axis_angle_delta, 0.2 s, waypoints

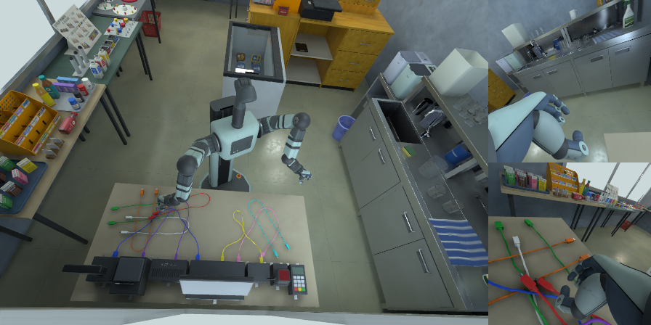R 192 -556 54, 16 -44 -89, -99 -6 -14, 5, tips 15 27 90, 15 52 91, 5 36 62, -8 34 54. L 458 307 133, 42 -1 -91, 0 -100 1, 22, tips 14 -15 91, 13 -63 92, 6 -36 63, -8 -34 55. Base. Camera 795 -494 1336, -43 35 -83, 48 87 12

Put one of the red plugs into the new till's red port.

right position: 0.1 -0.9 -3.0; rotation: 0.18 -0.98 0.00 4.6; gripper: 0.5; thumb: 0.0 0.1 0.0; index: 0.0 -0.2 0.0; middle: 0.0 0.0 0.1; ring: 0.0 0.0 0.0
left position: 0.0 -0.1 0.0; gripper: 2.2; thumb: 0.0 0.0 0.0; index: 0.0 0.0 0.0; middle: 0.0 0.0 0.0; ring: 0.0 0.0 -0.1
